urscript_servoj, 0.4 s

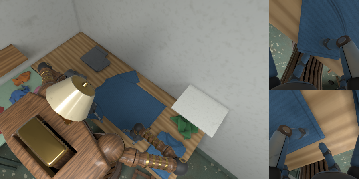R joints 64 78 -133 135 -131 71 68, 379 -238 845, 0 0 -100, -96 -26 0, 46, tips 0 -33 179, 146 0 157, 0 33 179, -146 0 157. L joints 73 75 -144 144 -144 76 86, 284 249 844, 0 0 -100, 100 -1 0, 46, tips 0 33 179, 146 0 158, 0 -33 179, -146 0 157. Torso joints 432. Base. Camera -34 -431 2520, 41 27 -87, 63 -77 6
servoj([1.1086, 1.3592, -2.3198, 2.3513, -2.2852, 1.2387, 1.1843]) # right
rq_move(195) # right
set_thumb([0.000, -0.033, 0.179]) # right
set_index([0.146, 0.000, 0.157]) # right
set_middle([0.000, 0.033, 0.179]) # right
set_ring([-0.146, 0.000, 0.157]) # right
servoj([1.2684, 1.3108, -2.5048, 2.5135, -2.5116, 1.3203, 1.4973]) # left
rq_move(195) # left
set_thumb([0.000, 0.033, 0.179]) # left
set_index([0.146, 0.000, 0.158]) # left
set_middle([0.000, -0.033, 0.179]) # left
set_ring([-0.146, 0.000, 0.157]) # left
set_torso([0.432])
set_base([0.000, 0.000, 0.0000])

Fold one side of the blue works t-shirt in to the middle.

servoj([1.0506, 1.4058, -2.3510, 2.3432, -2.2819, 1.1779, 1.0021]) # right
servoj([1.2686, 1.3045, -2.5133, 2.5034, -2.5204, 1.3153, 1.4959]) # left
set_index([0.146, 0.000, 0.157]) # left
set_base([0.000, 0.000, 0.0003])
